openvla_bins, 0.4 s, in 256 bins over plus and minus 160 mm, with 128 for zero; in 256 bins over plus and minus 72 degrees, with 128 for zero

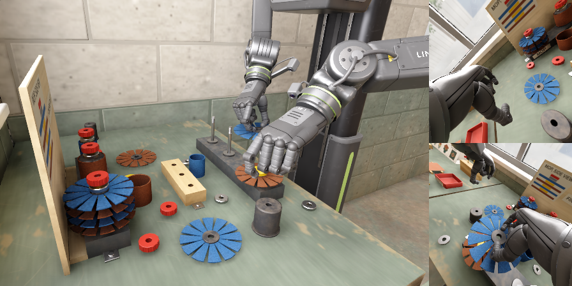R 101 -28 619, 20 96 18, -68 27 -68, 16, tips 14 19 91, 14 58 92, 5 37 53, -8 36 48, -18 35 43. L 83 53 415, -18 94 29, 82 -3 58, 30, tips 12 -10 91, 13 -69 92, 5 -36 62, -8 -34 55, -18 -33 50. Base. Camera 358, 4 -92 -39

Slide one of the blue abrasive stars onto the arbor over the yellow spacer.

132 137 123 129 124 126 3 128 128 128 128 128 128 128 128 128 128 128 128 128 128 128 128 128 128 128 128 128 94 128 128 128 128 128 128 128 128 128 128 128 128 128 128 128 128 128 128
